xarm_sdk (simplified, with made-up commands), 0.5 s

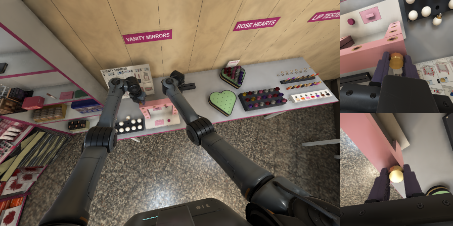R 623 -122 303, 0 0 -100, 92 -38 0, 29. L 623 127 302, 0 0 -100, 43 90 0, 28. Base. Head -10 68. Camera 216 -10 1029, 37 -6 -93, -17 -98 0
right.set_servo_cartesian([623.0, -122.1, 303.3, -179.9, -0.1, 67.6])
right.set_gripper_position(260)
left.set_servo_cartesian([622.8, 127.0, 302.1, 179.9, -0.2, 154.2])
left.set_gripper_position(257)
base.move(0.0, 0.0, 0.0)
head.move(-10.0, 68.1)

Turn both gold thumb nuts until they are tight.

right.set_servo_cartesian([622.0, -123.0, 302.2, -179.9, -0.2, 31.2])
right.set_gripper_position(395)
left.set_servo_cartesian([622.8, 127.0, 302.0, 180.0, -0.1, 121.5])
left.set_gripper_position(356)
base.move(0.0, -0.1, 0.0)
head.move(-9.9, 68.0)
